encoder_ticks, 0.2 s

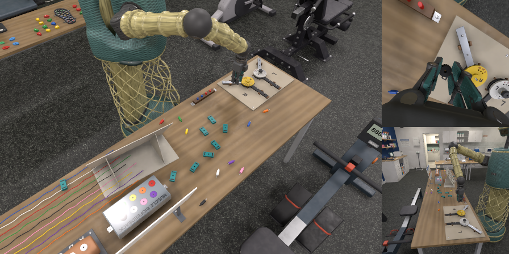R joints 117 24 42 108 -73 -50 -92, 687 -80 114, -1 0 -100, 35 94 -1, 24. Torso joints 687. Base. Camera 772 -1347 1232, -18 59 -79, 96 29 0
3377,2319,2521,3282,1217,1481,1004,24,687,0,0,2048

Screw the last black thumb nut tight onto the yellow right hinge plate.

3347,2304,2561,3248,1210,1452,802,0,688,0,0,2048
